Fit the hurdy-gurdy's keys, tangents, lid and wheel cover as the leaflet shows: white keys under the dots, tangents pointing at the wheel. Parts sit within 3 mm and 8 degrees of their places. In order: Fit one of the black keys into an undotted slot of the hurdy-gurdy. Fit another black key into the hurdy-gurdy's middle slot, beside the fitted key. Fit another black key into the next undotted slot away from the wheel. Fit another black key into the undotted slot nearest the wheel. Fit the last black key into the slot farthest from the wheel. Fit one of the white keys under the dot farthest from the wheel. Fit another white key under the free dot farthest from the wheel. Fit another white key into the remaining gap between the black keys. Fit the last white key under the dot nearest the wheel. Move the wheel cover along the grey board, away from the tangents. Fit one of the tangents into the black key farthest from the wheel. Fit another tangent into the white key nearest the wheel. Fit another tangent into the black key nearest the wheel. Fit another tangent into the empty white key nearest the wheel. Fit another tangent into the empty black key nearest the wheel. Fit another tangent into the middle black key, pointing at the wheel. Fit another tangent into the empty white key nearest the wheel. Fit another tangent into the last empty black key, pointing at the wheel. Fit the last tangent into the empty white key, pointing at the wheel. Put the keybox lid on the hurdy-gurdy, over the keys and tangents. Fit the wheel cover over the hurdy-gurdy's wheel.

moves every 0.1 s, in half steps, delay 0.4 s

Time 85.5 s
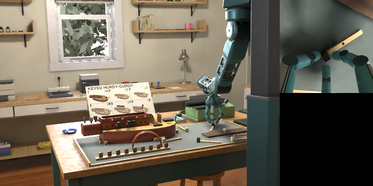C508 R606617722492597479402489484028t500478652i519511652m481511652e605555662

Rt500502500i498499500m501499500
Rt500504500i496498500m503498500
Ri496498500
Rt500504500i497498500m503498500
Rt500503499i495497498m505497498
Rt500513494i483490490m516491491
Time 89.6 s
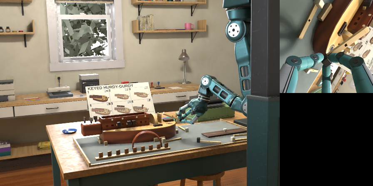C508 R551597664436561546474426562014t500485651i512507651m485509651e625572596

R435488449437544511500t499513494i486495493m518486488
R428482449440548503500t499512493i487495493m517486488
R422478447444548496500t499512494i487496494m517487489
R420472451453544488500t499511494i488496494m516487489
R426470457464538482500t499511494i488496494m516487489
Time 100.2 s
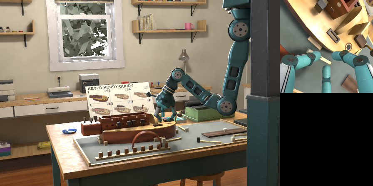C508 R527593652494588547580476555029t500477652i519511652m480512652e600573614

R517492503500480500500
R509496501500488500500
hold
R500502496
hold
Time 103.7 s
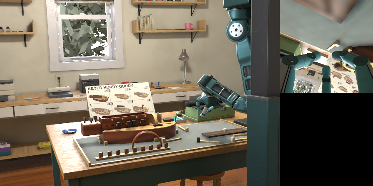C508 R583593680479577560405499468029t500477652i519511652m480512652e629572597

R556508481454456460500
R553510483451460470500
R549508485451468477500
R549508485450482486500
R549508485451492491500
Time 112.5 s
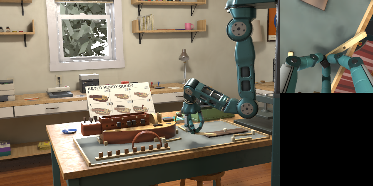C508 R564608644515599502520499402013t500484651i509505650m485509651e615573597

R396498418489500511500t499514493i494496497m515485489
R395498420489500506500t499514492m516484488
R397498421489498504500t499514492m516484488
R410498432490498502500t499513493i495497497m515484489
R427500444492500501500t499515492i495496497m516484488
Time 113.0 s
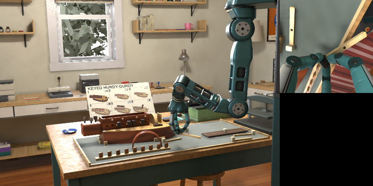C508 R541604627502600498522498402012t500484651i509505649m485509651e603574600

R441500456493500505500t499516492i494496497m517483487
R449498462495500515500t499516491m517483486
R446496465495500526500t499511495i501500501m512486491
R437494464495498532500t499510495i502500501m510487492
R431494471494498534500t499512494i501500500m512486491
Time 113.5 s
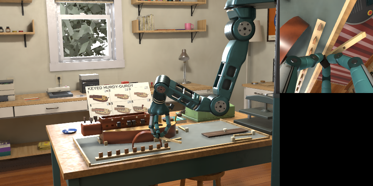C508 R519603610500600492523492403012t500484651i509505650m485509651e581570598

R429492478494500534500t499514493i498498499m513485490
R432490485496500534500t499515492i496497497m515484488
R435488493499500530500t499517491i493495496m518482486
R445490497498504524500t499517490i494496496m518482486
R460492500496510517500t499517490i494496497m518482486
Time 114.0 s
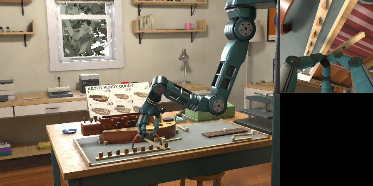C508 R500600601475596486526493404013t500484651i510506650m485509651e578569595

R467494502492524512500t499516491i495496497m517482486
R465494505482542509500t499517491i494496497m519481485
R464494505475556507500t499518490i493495497m520480484
R464492507469566508500t499518490i493495497m520480484
R465492509466568506500t499517491i494496497m518481486
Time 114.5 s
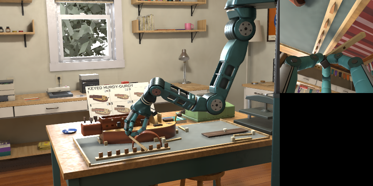C508 R485597600454588485522495403012t500484651i509505650m485509651e576568595

R468492510464568505500t498517491i495496497m517481486
R469492510461568504500t498516491i496497497m516481486
R471492509461568504500t498516492i497497498m516481487
R471492509459566505500t498515491i498498498m516481487
R472494511458566507500t498516491i497497499m517480486
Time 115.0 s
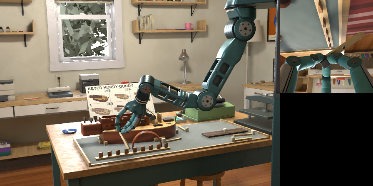C508 R476594603441581493469470410012t500484651i509505650m485509651e566564594

R472494511456564508500t498517491i497497499m517480486
R474492510456564508500t498519489i496497498m520479483
R474492510455562511500t498517491i496497498m518480485
R474494510456562513500t498517491i496497498m517480486
R474494510455562511500t498517491i497497498m517480486
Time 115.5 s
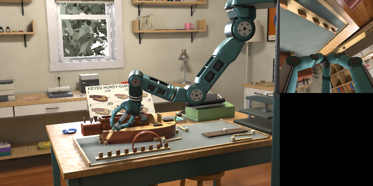C508 R469591606435576502430441461012t500484651i509505650m485509651e555557596

R474492510453562505500t498516491i497497498m516481486
R474492510454562503500t498516491i497497498m516481486
R474494510454562503500t498516491i497497498m517481486
R472492511454564503500t498517490i497497498m518480485
R472492511456564504500t498518490i497497498m518480485
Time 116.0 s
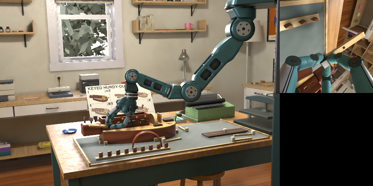C508 R462588609431572510433432531012t500484651i509505650m485509651e551554601

R473492513457564506500t498517490i497497498m518480485
R473492513459564505500t498517490i496497498m518480485
R471490513459566505500t498518490i496497498m518479484
R469490514460568507500t498518490i496496498m519479484
R470490518464566507500t498518490i496496498m519479484
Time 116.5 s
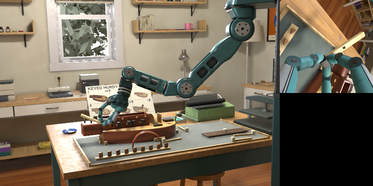C508 R455586613438576518471456585012t500484651i509505650m485508650e548551605

R476490520468560506500t498518490i496496498m518479484
R488492519472556504500t498518490i496497498m518479485
R509500514477550502500t498518490i497497498m518479485
R524506506483542500500t498517490i497497498m518480485
R526508501486532497500t498517490i497497498m518480485
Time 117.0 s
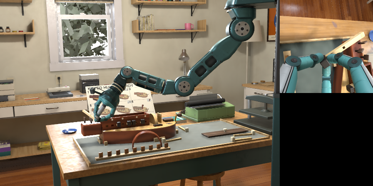C508 R448582618447581525531491595012t500484651i509505650m485508650e546549606

R533510498491520488500t498517490i497497498m518480485
R542514497496508478500t498518490i497497498m519479484
R551518500499502468500t498519489i496496498m520478483
R555522505498500462500t498519489i496496498m520478483
R545522511497500465500t498518490i496496498m519479484
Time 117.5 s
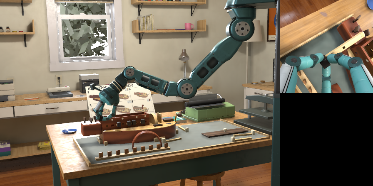C508 R452582621458586528565507576012t500484651i509505650m485508650e548551606

R519518516498500473500t498518490i496496498m519479484
R504514516498500484500t498518490i497496498m518479484
Rt498518490i497497498m518479484
Rt498518490i497497498m518479484
Rt498518490i497497498m518479484
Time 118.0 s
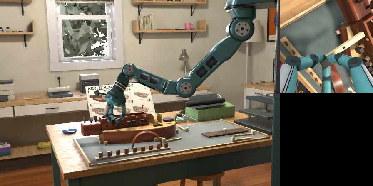C508 R465587623484595526565490575012t500484651i509505650m485508650e547550606

Rt498518490i497497498m518479484
Rt498518490i497497498m518479484
Rt498518490i497497498m519479484
R494502496t498518490i497496499m519479484
R494502496t498519489i497496498m519479483
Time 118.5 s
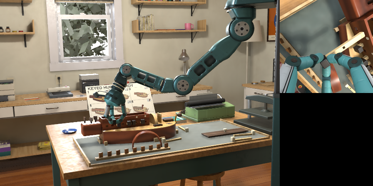C508 R466588625489596526565487575012t500484651i509505650m485508650e545548608

Rt498518490i497496499m519479484
Rt498518490i497497498m518479484
Rt498518490i497497498m518479484
R497504499t498518491i498497499m518480485
R498516501t498518490i498497499m518480485
R497528503497502499500t498518490i498497499m518480485
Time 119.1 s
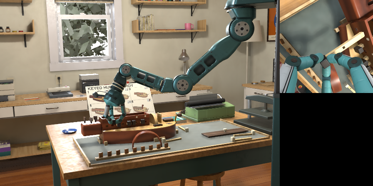C508 R465588624489596526565487575012t500484651i509505650m485508650e544547608

R496538506t498517490i498497498m517480485
R495540508t498517491i498497499m517480486
R494534513498500501500t498517491i498497499m517480486
R494522513t498517491i498497499m517480486
R495510508t498517491i498497499m517480486
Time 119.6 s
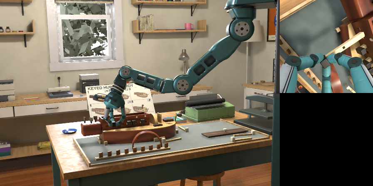C508 R465592625490596525565488575012t500484651i509505650m485508650e544547608

Rt498517491i498497499m517480486
Rt498517491i498497499m517481486
Rt498516491i498497499m516481486
Rt498516491i498497499m516481487
R499504498t498516491i499497499m516481487
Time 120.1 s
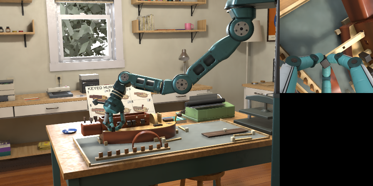C508 R464598628489597524565489575012t500484651i509505650m485508650e544547610

R500504500497500499500t498516491i499497499m516481487
R498504501t498516491i499497499m516481487
R496502501t498516491i499497499m516481487
R497504503t498517491i498497499m516481487
R498504505t498517491i498497499m517481486
R495502508t498517491i499497499m517481486
R495502508t498516491i498497499m516481487
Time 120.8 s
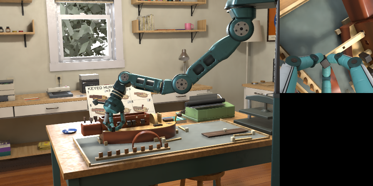C508 R464598629489597523565489575012t500484651i509505650m485509650e544546611

R496502506t498516491i498497499m516481487
Rt498516491i498497499m516481487
Rt498516491i499497499m516481487
Rt498516491i499497499m516481487
Rt498516491i499497499m516481487
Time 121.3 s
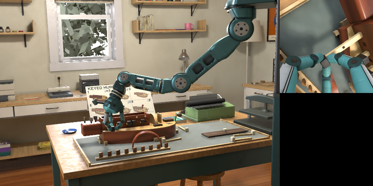C508 R463598631490597523565489575012t500484651i509505650m485509650e543545612

R494504507502502499500t498516491i499497498m516481487
R488506519t498516491i499497499m516481487
R484504532502502499500t498516491i498497499m516481487
R485502538t498518490i497496498m518480485
R485502538t498518490i497496498m518480485
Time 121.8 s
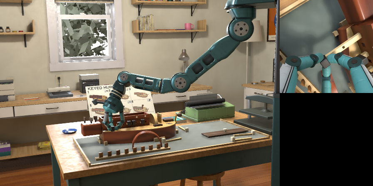C508 R463598631490597523565489575012t500484651i509505650m485508651e543545612

R486502535t498517491i498496499m517480486
R487502528t498517491i498497499m517480486
R490502519t498517491i498497499m517480486
R495502510t498517491i498497499m517481487
Rt498517491i498497499m516481487
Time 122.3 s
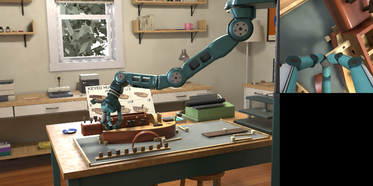C508 R460598639490597524565488575012t500484651i509505650m485508650e539539616

Rt498516491i499497499m516481487
Rt498516491i499497498m516481487
Rt499513493i499498499m515487490
Rt500505498i499499500m505494497
R499500496t500499500i500500501m499500500
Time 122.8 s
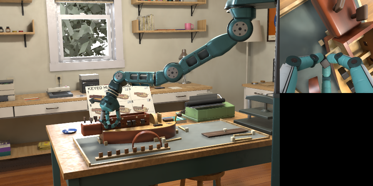C508 R458598644490597524566488575012t500484651i509505650m485509651e536534620

R500488494504500500500t500499500i501501500
R500474489510500503500
R506480472523500509500
R514496454537500512500
R520510445538500511500i503502501
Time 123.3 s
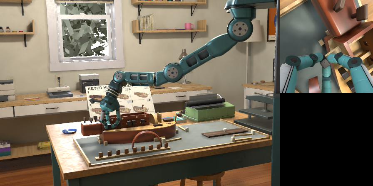C508 R458598644490597524566488575015t500482651i510506651m484509651e536534619

R518514451533502509500t500499501i505503501m500500501
R508526471519502506500t500498501i505503501m499501501
R499534496508500503500i504502501m499501501
R492528518
R489514528i502501501
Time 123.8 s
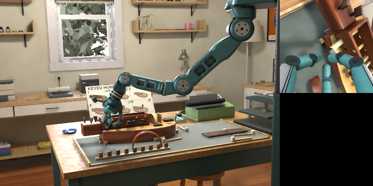C508 R461595636482586547567476570017t500482651i512507651m484509651e545548608

R488504524
R491502516t500499500
hold
hold
hold
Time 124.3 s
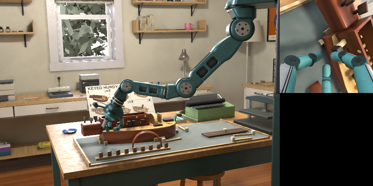C508 R460600638480583552568473568022t500481652i517510652m483510652e547551606

hold
R500492496t500498500i502501500m497502500
R506480493
R522474496496504500500i502501500m498501501
R542478503492510501500
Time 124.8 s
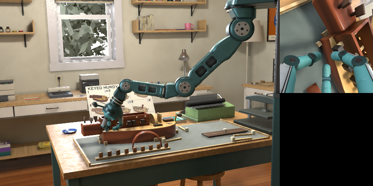C508 R460600639480583552568473568023t500480652i517510652m483510652e547550607

R568488510484518504500
R589498515476528505500
R608504519468538506500
R617508522462546506500
R621512520461552504500
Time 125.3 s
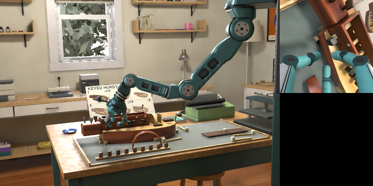C508 R466594640481585549571477566028t500478652i520511653m480511653e550553607

R623512519460554500500
R620512518463552497500
R614512519467548493500
R600516515474540493500
R582522512482530492500
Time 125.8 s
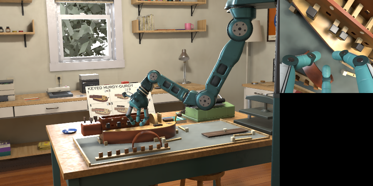C508 R497595645490596525593499538028t500478652i520511653m481511653e571566611

R553532505489520494500
R529540502494512496500
R510544498
R501542497
R499526496
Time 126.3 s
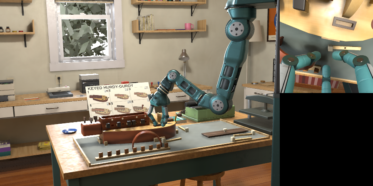C508 R524599649499600502600501503028t500478652i520511653m481511653e589571611

hold
hold
hold
hold
hold
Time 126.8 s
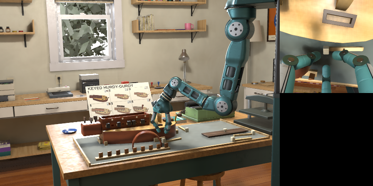C508 R526608650500600500600500499028t500478652i520511653m481511653e593573609

R500502494
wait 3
R499520496
R499538496
R499544496
R499540496
R499532498
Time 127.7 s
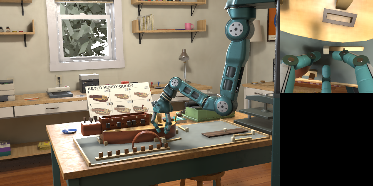C508 R526608649500600500600500500028t500478652i520511653m481511653e594573608

R499522496
R500512496
hold
R499502496
Rt500502501i497499500m503498500
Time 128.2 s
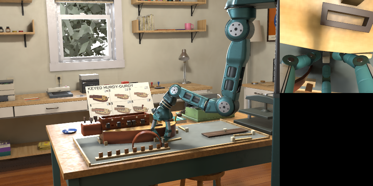C508 R526618650500600500600500500028t500478652i520511653m481511653e595573607

R499502496499500498500t500504501i496497500m505497500
Rt500505500
Rt500504498i496498498m505497498
Rt500510496i488493494m512493494
Rt500507497i490494496m510494495
Rt500509496i488493494m510494495
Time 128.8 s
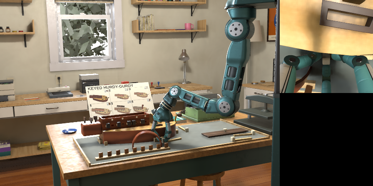C508 R526619650500600500600500500024t500480653i518510653m483510653e595573607

Ri489493494m504498498
Rt500507497i491494495m502499499
R500498496500498500500t500506497i493495496m501499499
R500484494500488500500i493495497m501499500
R505472492500474500500t500506498i494495497m501499500
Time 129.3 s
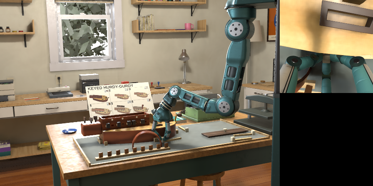C508 R526619650501600500600499500012t500484652i514508652m491505650e595573607

R516468481500454500500i493494497m501499500
R527476470500436500500t500505498i495495497m499500500
R536490465499430498500t500503499i497495498m498501501
R536504465499434498500i497496498m497501501
R524520474499452498500t500502499i497497498m501500499
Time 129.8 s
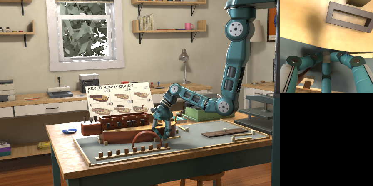C508 R527615649500600500600500509013t500484652i514508652m490506651e595573608

R511530485497472499500i498498499m501500500
R503532492497488499500t500502499i499498499
R500526496t500501499
Rt500501500i499499500
R499506496502500499500t500499500i500500499m499500500
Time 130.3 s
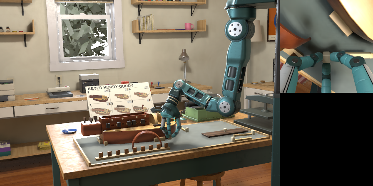C508 R535613642500600500580500560014t500483652i514508652m488507651e597573607

Rt500499500i501500500m498501500
Rt500498500i502501500m497501500
Rt500497500i502501500m497502500
Rt500496500i503502500m496502500
Rm495503500
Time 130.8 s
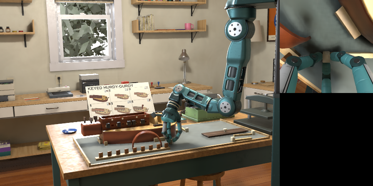C508 R535618642500600500576500565015t500482653i515509652m489506651e597573607

Ri502501500m495503501
hold
hold
hold
R500498496503500507500
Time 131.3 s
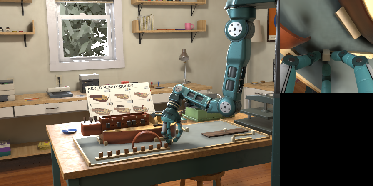C508 R535618642500600500576500565024t500478653i518511652m484509651e597573607

R500492496508500516500
R502486495513500527500
R503482492517500539500
R503484492520500542500
R502490493521498537500
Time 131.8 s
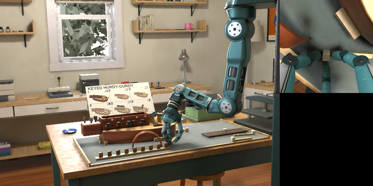C508 R535618642496600501576502565028t500477653i519511652m481511652e598573606

R500496494521488526500
R498498494523474517500
R498500494532458511500
R498500494541448506500
R500498494546444502500
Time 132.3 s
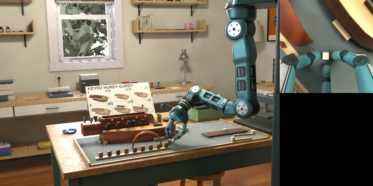C508 R535613642464592516572516568028t500477653i519511652m481511652e613573594

R500498494551442498500
R497498493551444493500
R495498493551444489500
R496500495550446485500
R498500494550448481500
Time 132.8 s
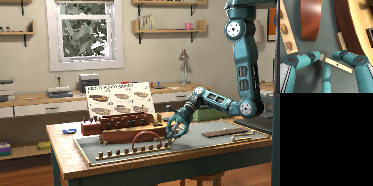C508 R535612642447581527535491593028t500477653i519511652m481511652e616573590

R498498494552450480500
R497498493552450480500
R497500493552450478500
R497500493553452477500
R498498494555452475500
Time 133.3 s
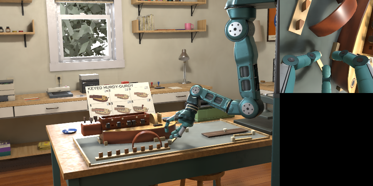C508 R535610642440572535484446583028t500477653i519511652m481511652e617573592

R498498494553454471500
R498498494550454468500
R497500493550454468500
R498498494552454467500
R500498494551454466500
